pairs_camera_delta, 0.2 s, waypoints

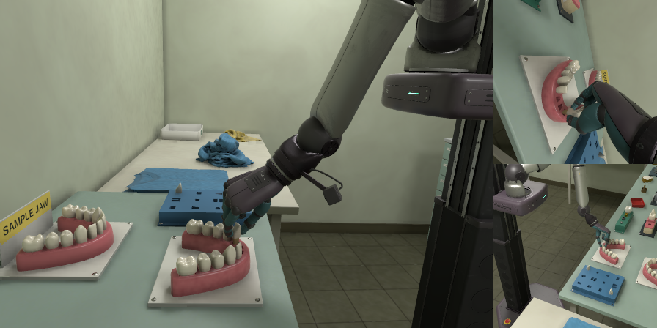R -19 128 657, -28 75 60, -85 10 -52, 5, tips 15 32 124, 16 60 125, 7 45 63, -10 43 56, -22 42 51. Base. Camera 352, 4 -97 -24

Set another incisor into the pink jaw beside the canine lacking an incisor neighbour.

position x=-1 y=+13 z=+4 grip=-5 thumb thumb_x=+0 thumb_y=+7 thumb_z=-2 index index_x=+1 index_y=-6 index_z=-2 middle middle_x=+0 middle_y=+0 middle_z=+0 ring ring_x=+0 ring_y=-1 ring_z=+0 little little_x=+0 little_y=+0 little_z=+0 | base forward=+0 left=+0 turn_left=+0.0
